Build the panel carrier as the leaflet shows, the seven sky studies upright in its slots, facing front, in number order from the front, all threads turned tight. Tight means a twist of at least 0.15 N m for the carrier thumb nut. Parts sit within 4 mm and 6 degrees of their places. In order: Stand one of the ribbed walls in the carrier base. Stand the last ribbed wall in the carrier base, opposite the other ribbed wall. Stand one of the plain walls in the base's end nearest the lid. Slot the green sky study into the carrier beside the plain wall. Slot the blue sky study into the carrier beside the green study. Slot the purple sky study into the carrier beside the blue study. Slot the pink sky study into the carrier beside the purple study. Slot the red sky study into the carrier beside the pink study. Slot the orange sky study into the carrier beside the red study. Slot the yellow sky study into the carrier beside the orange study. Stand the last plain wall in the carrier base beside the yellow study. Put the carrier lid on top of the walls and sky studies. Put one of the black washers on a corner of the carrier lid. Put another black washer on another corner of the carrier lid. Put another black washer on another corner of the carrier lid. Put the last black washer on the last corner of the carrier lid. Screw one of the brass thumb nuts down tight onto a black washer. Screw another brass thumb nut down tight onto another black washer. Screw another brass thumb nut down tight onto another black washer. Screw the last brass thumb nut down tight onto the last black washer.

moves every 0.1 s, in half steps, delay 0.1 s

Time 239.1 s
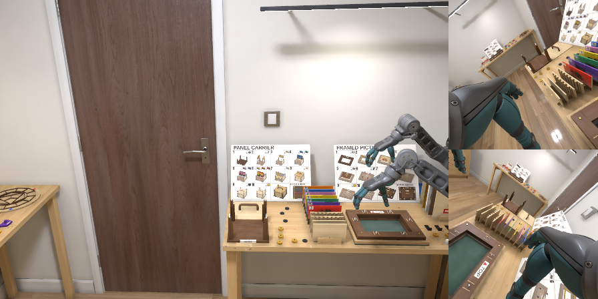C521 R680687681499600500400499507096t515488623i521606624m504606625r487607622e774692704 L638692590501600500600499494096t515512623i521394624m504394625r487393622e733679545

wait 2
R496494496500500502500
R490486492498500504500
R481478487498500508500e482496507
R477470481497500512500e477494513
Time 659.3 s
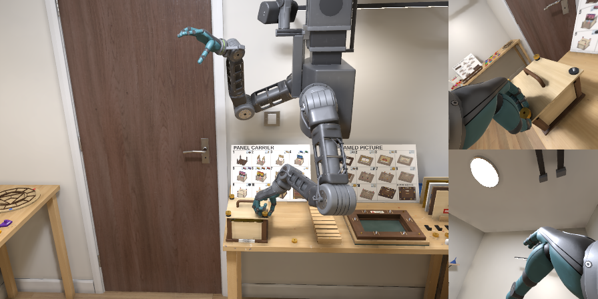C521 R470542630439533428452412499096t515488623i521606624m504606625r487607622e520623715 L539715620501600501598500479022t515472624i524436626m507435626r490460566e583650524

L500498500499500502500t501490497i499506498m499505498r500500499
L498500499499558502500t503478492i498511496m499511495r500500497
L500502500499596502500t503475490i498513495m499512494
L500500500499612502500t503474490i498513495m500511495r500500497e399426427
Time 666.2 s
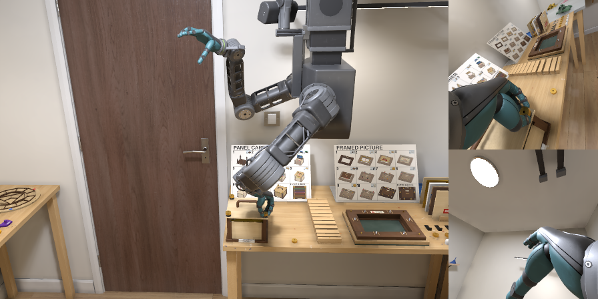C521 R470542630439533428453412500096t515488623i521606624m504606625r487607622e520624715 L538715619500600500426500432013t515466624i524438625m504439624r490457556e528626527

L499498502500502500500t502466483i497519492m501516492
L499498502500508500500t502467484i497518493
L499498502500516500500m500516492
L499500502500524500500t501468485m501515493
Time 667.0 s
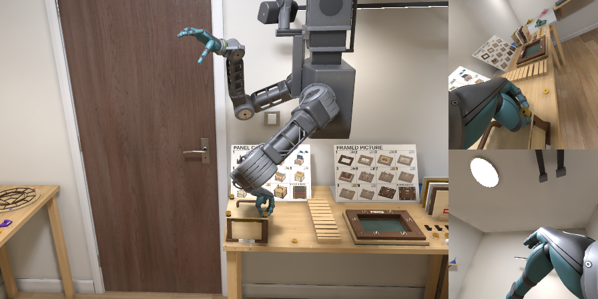C521 R470542630439533428453412500096t515488623i521606624m504606625r487607622e520624715 L538715620500600501411500455014t516466624i524437625m505439624r490457555e523626533

L500500500500520500500
L500500500499512502500
L500500500499512502500t500468485m500515493
L500500500500512500500
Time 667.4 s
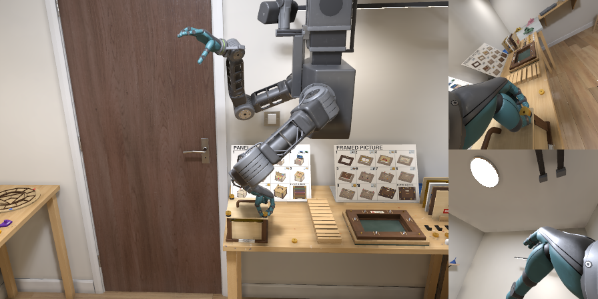C521 R470542630439533428453412500096t515488623i521606624m504606625r487607622e520624715 L538715620500600501405500468014t516467624i524437625m506438624r490457555e520627537

L498500499498512499500
L498500499500510500500
L500500500500510500500
L500500500499510502500
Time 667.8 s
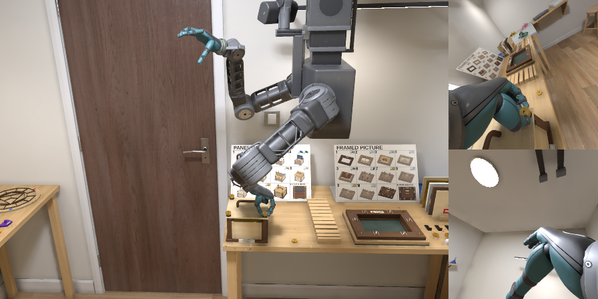C521 R470542630439533428453412500096t515488623i521606624m504606625r487607622e520624715 L538715620500600501403500474014t516467624i524437625m506438625r490457555e519627538

L500500500499510502500
L498500499500510500500
L498500499500510500500
L498500499500510500500
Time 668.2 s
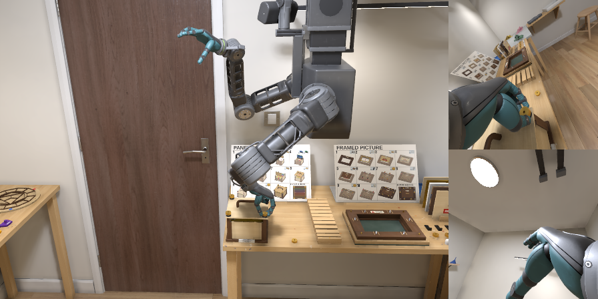C521 R470542630439533428453412500096t515488623i521606624m504606625r487607622e520624715 L538715620500600501402500482014t516467624i524437625m506438625r490457555e518627541

L498500499500510500500t498468485
L500498500499510502500
L500498500499508502500
L498500499500508500500
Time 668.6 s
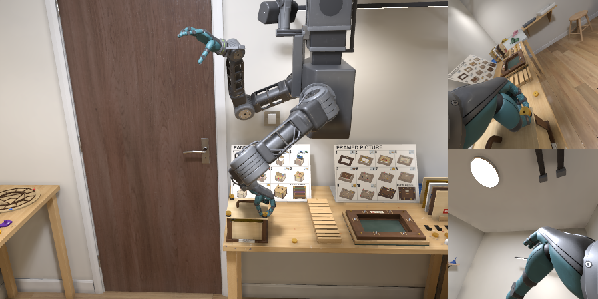C521 R470542630439533428453412500096t515488623i521606624m504606625r487607622e520624715 L538715620500600500401500488014t516467624i524437625m506439625r490457555e517627542

L498500499500510500500
L498498499500516500500
L500500500500520500500
L500500500499518502500
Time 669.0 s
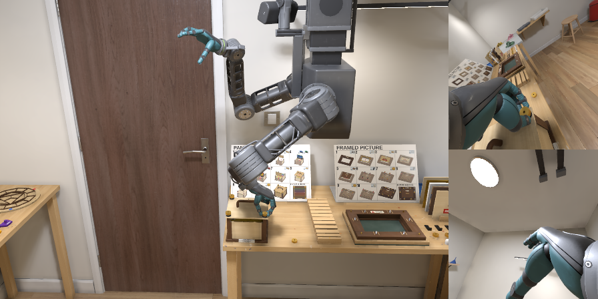C521 R470542630439533428453412500096t515488623i521606624m504606625r487607622e520624715 L538715620500600501400500496014t516467624i524437625m506438625r490457555e517627544

L500498500499512502500
L500498500500510500500
L498500499500510500500
L498500499500508500500
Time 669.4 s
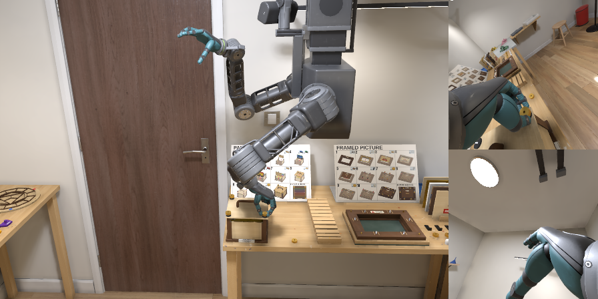C521 R470542630439533428453412500096t515488623i521606624m504606625r487607622e520624715 L538715620500600500400500506014t516467624i524437625m506439625r490457555e515628546

L498498499500508500500
L500498500500510500500
L500500500500498500500
hold
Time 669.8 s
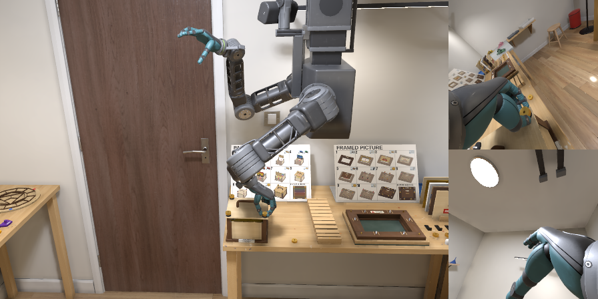C521 R470542630439533428453412500096t515488623i521606624m504606625r487607622e520624715 L538715620500600500401500510014t516467624i524437625m506439625r490457555e515628547

Lt497468485
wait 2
Lt497478492i498512496m500510496
Lt499495498i499503499m500502499
Lt500501500i500498500m500499500
Lt500503500i500496500m500496500
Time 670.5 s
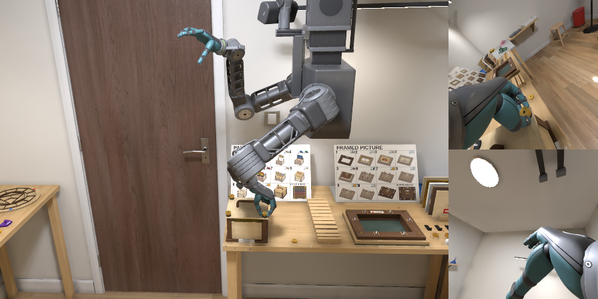C521 R470542630439533428453412500096t515488623i521606624m504606625r487607622e520624715 L538715620500600501400500507016t516468624i525437625m506438625r490457555e515628547

Lt499507500i500494500m500494500r500501501
Lt499507500i499494500m501493500r500501505
Lt499505500i499497500r500501505
Lt500501500i499501500m500499500r500501505
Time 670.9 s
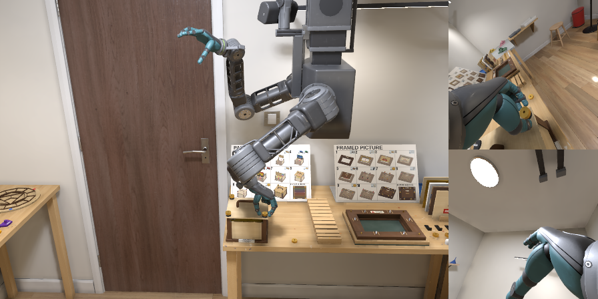C521 R470542630439533428453412500096t515488623i521606624m504606625r487607622e520624715 L538715620500600501400500507031t515475624i524430625m506430625r490458559e515628547

Lr500501505
L499498497r500501505
L499496497499486502500r500501504
L499496497499446502500
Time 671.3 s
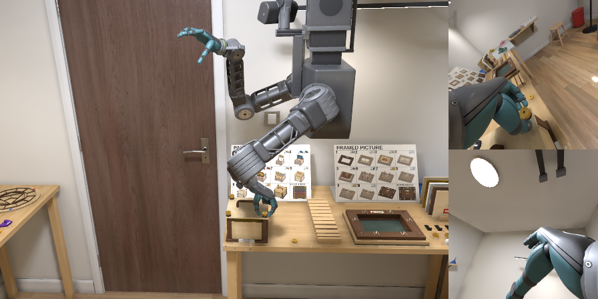C521 R470542630439533428453412500096t515488623i521606624m504606625r487607622e520624715 L538715620500600501400500506029t515475624i524432625m506431625r490459565e515628547

L502500497500408500500t500493500i500507500m500507500
L503502495503392499500t500495499i500502500m500502500e559492409
L501500498503404499500t500500501
L498498499503444499500t500497500i500505500
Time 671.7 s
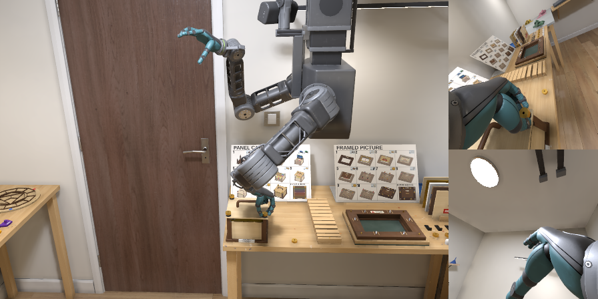C521 R470542630439533428453412500096t515488623i521606624m504606625r487607622e520624715 L538715619499600499416499446021t515470624i524435625m506434625r490460566e523627533

L499500502i500504500m500499500
Lt500495500i500499500
Lt500499500
Lt501484495i498511497m500507498r500500499
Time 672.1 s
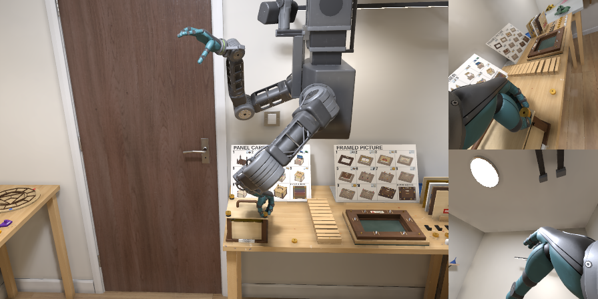C521 R470542630439533428453412500096t515488623i521606624m504606625r487607622e520624715 L538715619500600500426500433020t515469624i524435626m506432625r490460566e528626527

Lt503470486i497521493m500515494r500500497
L500500500500502500500t503473488i497519494
L500500500500508500500t503473488m500512495r500500497
L500500500500518500500t503472488r500500497
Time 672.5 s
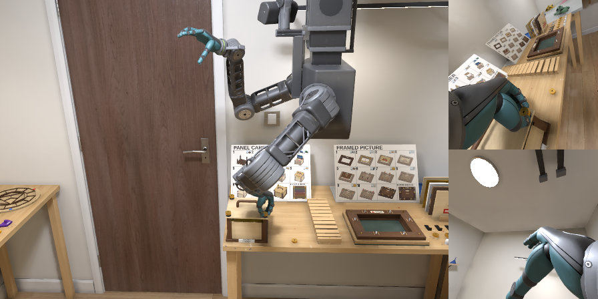C521 R470542630439533428453412500096t515488623i521606624m504606625r487607622e520624715 L538715619500600500425500434015t516466624i524437625m506435624r490460563e528626527

L499502502500528500500
L499502502500534500500i498518493r500500497
L500502500499536502500t501469485i498520492m499513494
L500502500497538501500t501465482i497522491m499514493r500499497
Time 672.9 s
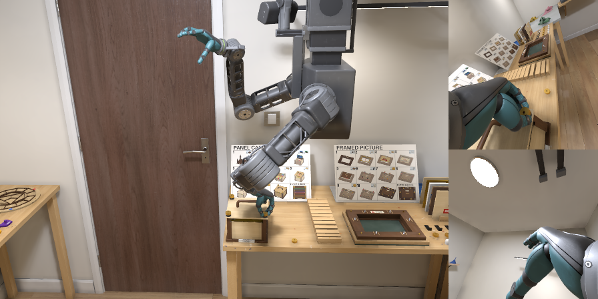C521 R470542630439533428453412500096t515488623i521606624m504606625r487607622e520624715 L538715620500600501413500451015t518466624i524437625m506436624r490460560e525627531

L500502500497536501500t501462479i496523490m499516493
L500500500500532500500t500462479i495524490r500499498
L500500500500522500500r500499498
L501500503500514500500t498465480i493517492m501517492e487496515
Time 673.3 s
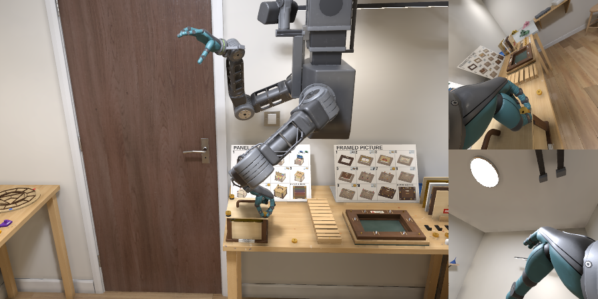C521 R470542630439533428453412500096t515488623i521606624m504606625r487607622e520624715 L538715619500600500403500474010t521463623i527442624m504437624r490458557e520628538

L501500503500510500500t497466481m502516492r499499499
L501500503500510500500t496467483i495517493r499499500
L499500504500510500500
L499500504500512500500t495468483m500516493r500499500
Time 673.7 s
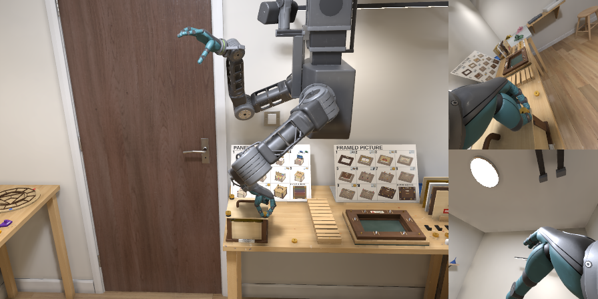C521 R470542630439533428453412500096t515488623i521606624m504606625r487607622e520624715 L538715619500600500402500482011t521464623i526441625m506436624r489457556e518627540

L501500503500516500500t494469484i495516493
L501500503500520500500t494470484m500515493
L502500504500516500500t493471485
L502500504502512501500t493470485
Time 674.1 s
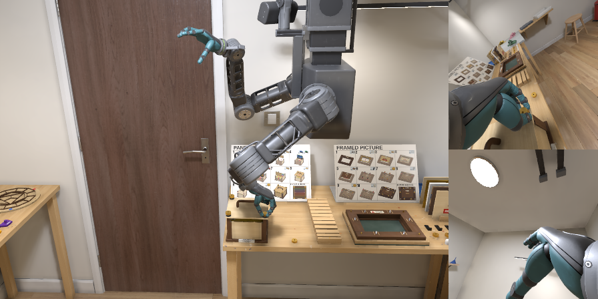C521 R470542630439533428453412500096t515488623i521606624m504606625r487607622e520624715 L538715619500600500400500492010t521463623i525441625m504436624r489457556e517628542

L502500504502510501500t493469484m501516493
L502500504500508500500
L500500500500496500500
hold
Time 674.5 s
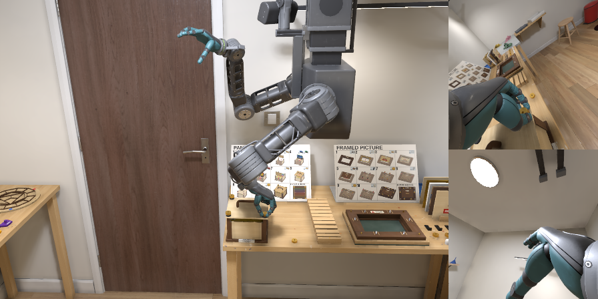C521 R470542630439533428453412500096t515488623i521606624m504606625r487607622e520624715 L538715619500600500400500496011t520464623i525441625m505436624r489457556e517628543

Lt492469484
L501500503500502500500
hold
Lt495482493i497509497m501510496
Lt499498500i500501500m500501500
Lt500502500i500498500m500498500
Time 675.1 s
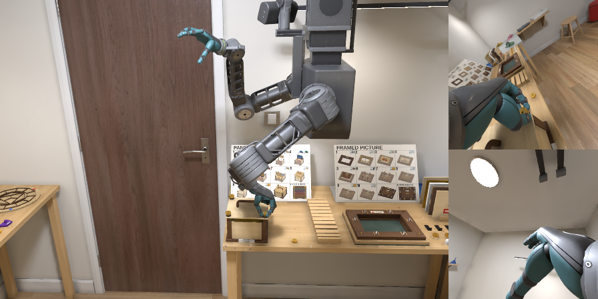C521 R470542630439533428453412500096t515488623i521606624m504606625r487607622e520624715 L538715619500600500400500495012t520465623i525441625m505436624r489457556e517628543

Lt500503500i500496500m500496500
Lt498509500i500492500m500492500r500501502
Lt496511500i500491500m501491500r500502506
L500500500t495509501i499493500m501496501r501503507
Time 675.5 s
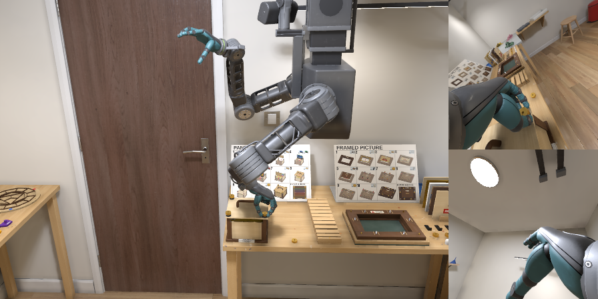C521 R470542630439533428453412500096t515488623i521606624m504606625r487607622e520624715 L538715619500600500400500495025t520471624i525434625m505429624r489457557e517628543

Lt497503501i498498501m501502501r501502507
Li499500500
Lt499499500r500500503
L503486499500498500500
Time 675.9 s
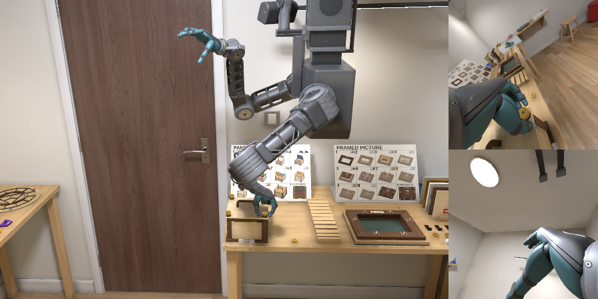C521 R470542630439533428453412500096t515488623i521606624m504606625r487607622e520624715 L538715619500600500400500495033t516477625i524430626m506429625r490460564e517628543

L506462499500492500500
L511454498500482500500t500497499i499501500m500502499
L518472498500470500500t501490498i499504499m500505498r500500499
L526490498500464500500t500497500i500501500m500502500r499500500
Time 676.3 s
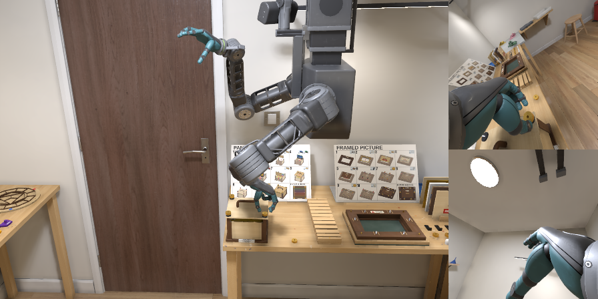C521 R470542630439533428453412500096t515488623i521606624m504606625r487607622e520624715 L539709619500600500401500489031t515476624i524430625m506430625r490460566e518625539

L527498499500462500500t500491498i500504499m500504499r500500498
L527500499501460498500t499505501i500499501m501499501r500500501
L527500499501460498500e527496463
L528502497500460500500m500498501e529496464
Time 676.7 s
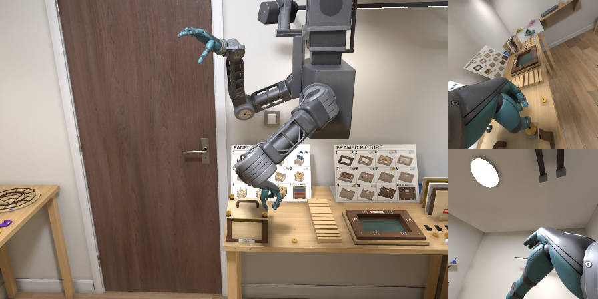C521 R470542630439533428453412500096t515488623i521606624m504606625r487607622e520624715 L544708619500600500408500462020t515468623i524434624m506434624r490460565e523625532

L526506498502462501500e530498467
L526514498503462499500
L526524498501462498500
L527530499500462500500
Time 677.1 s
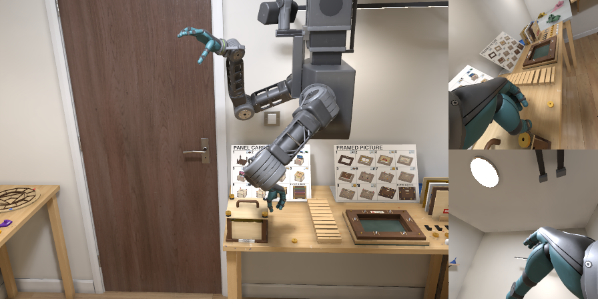C521 R470542630439533428453412500096t515488623i521606624m504606625r487607622e520624715 L551710618500600500425500434028t515475624i523432625m506432625r490460566e531626523

L527536499500460500500
L527536499502460501500
L526536498502462501500
L526536498500462500500
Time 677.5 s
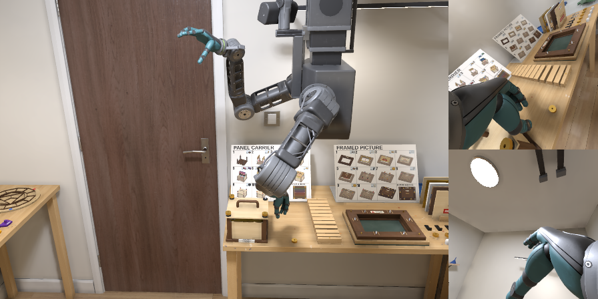C521 R470542630439533428453412500096t515488623i521606624m504606625r487607622e520624715 L556717618500600500444500417028t515475624i523432625m506432625r490460566e537628520

L526538498500462500500
L527536499502460501500
L527536499502460501500
L528536497500460500500
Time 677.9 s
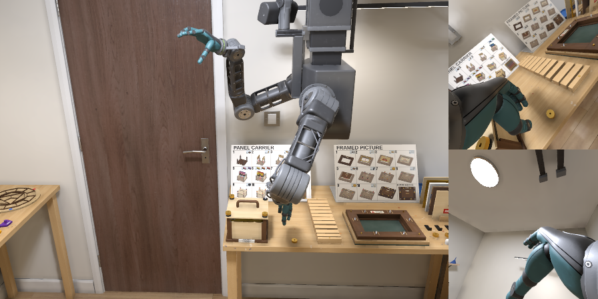C521 R470542630439533428453412500096t515488623i521606624m504606625r487607622e520624715 L562725618500600500473500404028t515475624i523432625m506432625r490460566e551635517

L526536498500462500500
L526538498502462501500
L524536500502460501500
L524538500500464500500
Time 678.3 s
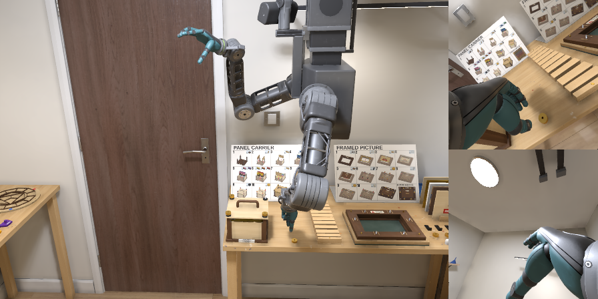C521 R470542630439533428453412500096t515488623i521606624m504606625r487607622e520624715 L568733617500600500501500400028t515475624i523432625m506432625r490460566e568641516

L517538500500472500500
L510534499499482502500
L506520499499492502500
L503508499
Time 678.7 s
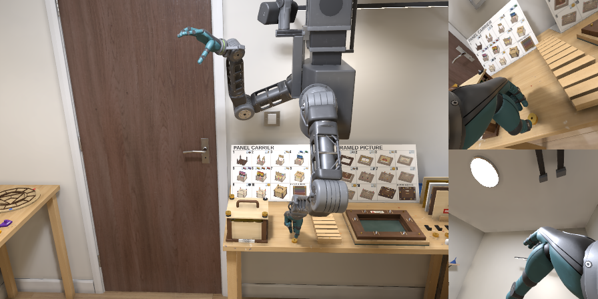C521 R470542630439533428453412499096t515488623i521606624m504606625r487607622e520624715 L571740617500600500518500402028t515475624i523432625m506432625r490460566e577644517

L498502499
hold
hold
L499516502502498501500
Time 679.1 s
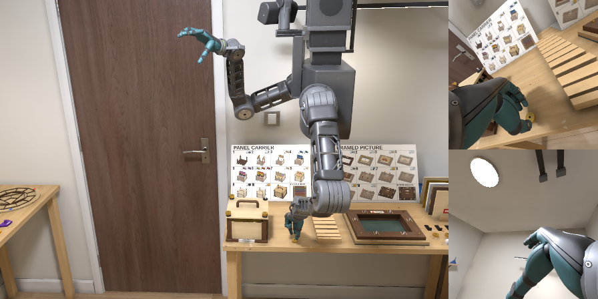C521 R470542630439533428453412500096t515488623i521606624m504606625r487607622e520624715 L571741617500600500519500402028t515475624i523432625m506432625r490460566e578644518

L497530501
L499534502
L497528501
L500518500
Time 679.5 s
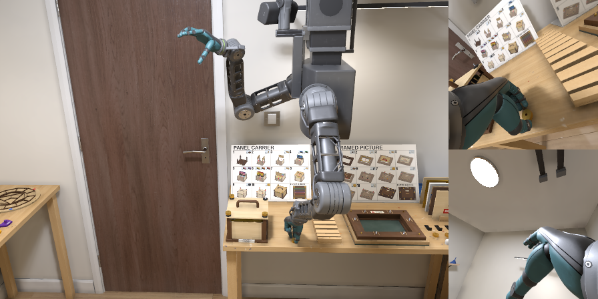C521 R470542630439533428453412500096t515488623i521606624m504606625r487607622e520624715 L571747617499600500520500402028t515475624i523432625m506432625r490460566e579647520

hold
hold
Lt500495500i500505500m500505500
hold
Li500505500m500505500
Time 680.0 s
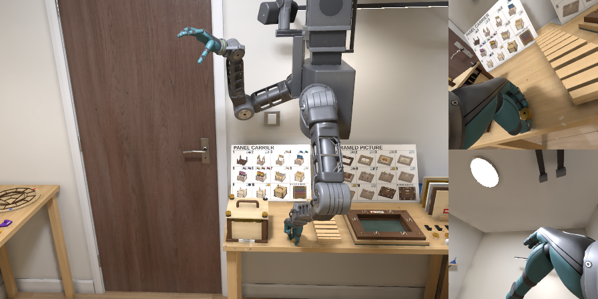C521 R470542630439533428453412500096t515488623i521606624m504606625r487607622e520624715 L571748617499600500520500402027t514474624i523433626m506433625r490460566e579647520

Lt501499500i500501500m500501500
Lt502486496i499507498m500506497r500500498
Lt503474491i498512496m500511495r500500497
Lt504470488i498514495m499513494
